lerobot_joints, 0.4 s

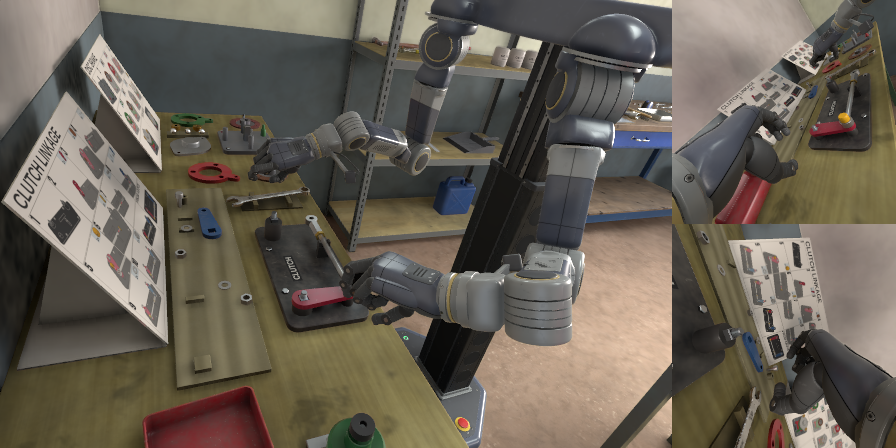R joints 50 5 -72 106 -28 -49 -3, 533 -139 103, 52 -39 -76, 83 45 33, 27, tips 16 18 106, 16 76 108, 6 44 74, -10 40 66, -22 39 60. L joints 61 30 -27 80 79 -96 -73, 478 310 128, 26 -39 -89, -50 73 -46, 40, tips 15 -19 124, 24 -74 125, 6 -75 125, -10 -40 66, -22 -40 59. Torso joints 659. Base. Camera 741 694 527, -38 -77 -51, -92 36 15
{"right_j1.pos": 49.7, "right_j2.pos": 4.9, "right_j3.pos": -72.2, "right_j4.pos": 106.3, "right_j5.pos": -27.7, "right_j6.pos": -49.1, "right_j7.pos": -3.3, "right_grip.pos": 28, "right_thumb_x.pos": 16.0, "right_thumb_y.pos": 18.1, "right_thumb_z.pos": 106.4, "right_index_x.pos": 16.2, "right_index_y.pos": 75.7, "right_index_z.pos": 107.6, "right_middle_x.pos": 5.9, "right_middle_y.pos": 43.8, "right_middle_z.pos": 74.1, "right_ring_x.pos": -9.7, "right_ring_y.pos": 40.2, "right_ring_z.pos": 66.0, "right_little_x.pos": -21.6, "right_little_y.pos": 38.9, "right_little_z.pos": 59.8, "left_j1.pos": 60.8, "left_j2.pos": 30.2, "left_j3.pos": -27.3, "left_j4.pos": 80.3, "left_j5.pos": 79.2, "left_j6.pos": -95.7, "left_j7.pos": -73.4, "left_grip.pos": 42, "left_thumb_x.pos": 14.7, "left_thumb_y.pos": -19.5, "left_thumb_z.pos": 124.0, "left_index_x.pos": 23.8, "left_index_y.pos": -74.4, "left_index_z.pos": 125.0, "left_middle_x.pos": 6.0, "left_middle_y.pos": -74.8, "left_middle_z.pos": 125.1, "left_ring_x.pos": -9.7, "left_ring_y.pos": -39.9, "left_ring_z.pos": 65.8, "left_little_x.pos": -21.6, "left_little_y.pos": -39.6, "left_little_z.pos": 59.0, "t1.pos": 658.8, "forward.pos": 0.0, "left.pos": 0.0, "turn_left.pos": 0.0}

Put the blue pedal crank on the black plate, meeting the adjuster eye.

{"right_j1.pos": 31.2, "right_j2.pos": 17.5, "right_j3.pos": -49.9, "right_j4.pos": 103.4, "right_j5.pos": -10.9, "right_j6.pos": -68.2, "right_j7.pos": 4.6, "right_grip.pos": 28, "right_thumb_x.pos": 16.0, "right_thumb_y.pos": 18.0, "right_thumb_z.pos": 106.3, "right_index_x.pos": 15.9, "right_index_y.pos": 75.2, "right_index_z.pos": 107.3, "right_middle_x.pos": 6.3, "right_middle_y.pos": 43.6, "right_middle_z.pos": 74.2, "right_ring_x.pos": -9.9, "right_ring_y.pos": 40.2, "right_ring_z.pos": 66.4, "right_little_x.pos": -21.4, "right_little_y.pos": 38.8, "right_little_z.pos": 60.0, "left_j1.pos": 60.9, "left_j2.pos": 30.2, "left_j3.pos": -27.3, "left_j4.pos": 80.4, "left_j5.pos": 79.2, "left_j6.pos": -95.7, "left_j7.pos": -73.5, "left_grip.pos": 42, "left_thumb_x.pos": 14.9, "left_thumb_y.pos": -19.7, "left_thumb_z.pos": 124.0, "left_index_x.pos": 23.8, "left_index_y.pos": -73.9, "left_index_z.pos": 125.0, "left_middle_x.pos": 6.0, "left_middle_y.pos": -75.6, "left_middle_z.pos": 125.0, "left_ring_x.pos": -9.7, "left_ring_y.pos": -39.8, "left_ring_z.pos": 65.8, "left_little_x.pos": -21.0, "left_little_y.pos": -39.7, "left_little_z.pos": 58.6, "t1.pos": 659.3, "forward.pos": 0.1, "left.pos": 0.0, "turn_left.pos": 0.0}
